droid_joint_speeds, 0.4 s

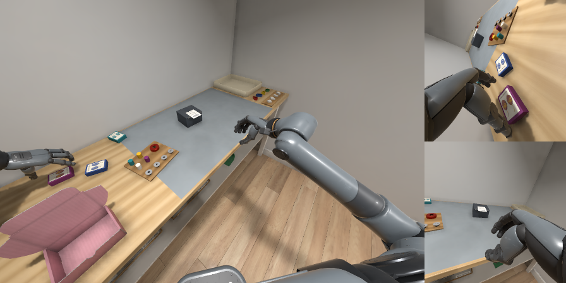R joints 3 57 -6 137 44 -58 52, 539 -203 163, 24 42 -87, 96 0 27, 39, tips 17 19 124, 26 75 125, 6 74 125, -15 75 121. L joints 43 92 -54 74 134 -49 -90, 584 561 63, 33 20 -92, -51 86 0, 96, tips 17 13 122, 29 -106 123, 6 -107 125, -18 -107 121. Torso joints 576. Base. Head -10 43. Camera 132 -14 536, 72 -13 -68, -17 -98 0

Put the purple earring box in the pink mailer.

[0.00, 0.00, 0.00, 0.00, 0.00, 0.00, 0.00, 0.59, 0.000, 0.000, 0.000, 0.000, 0.000, 0.000, 0.000, 0.000, 0.000, 0.000, 0.000, 0.000, -0.04, 0.05, 0.00, 0.07, 0.03, 0.03, 0.00, 0.00, 0.000, 0.000, 0.000, 0.000, 0.000, 0.000, 0.000, 0.000, 0.000, 0.000, 0.000, 0.000, 0.000, 0.000, 0.000, 0.000, 0.00, 0.00]
